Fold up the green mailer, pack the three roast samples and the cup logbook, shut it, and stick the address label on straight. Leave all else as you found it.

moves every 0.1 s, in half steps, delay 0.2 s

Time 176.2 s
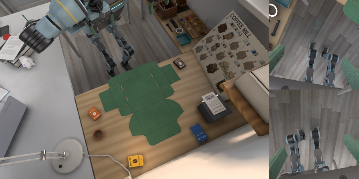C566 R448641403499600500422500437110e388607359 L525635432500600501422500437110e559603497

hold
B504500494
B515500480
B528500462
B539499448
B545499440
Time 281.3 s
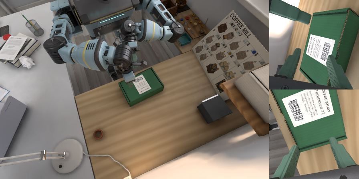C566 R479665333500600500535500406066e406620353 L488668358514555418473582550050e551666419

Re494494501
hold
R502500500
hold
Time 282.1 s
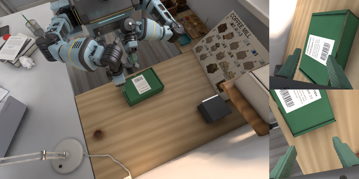C566 R472658327500600500530500405070e400615354 L488668358513556419473581552050e551666418

hold
hold
hold
hold
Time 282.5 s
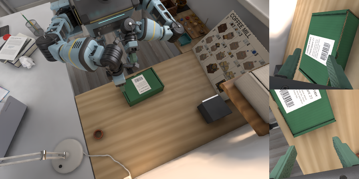C566 R472658327500600500530500405070e400615354 L488668358513556419473581552050e551666418

done
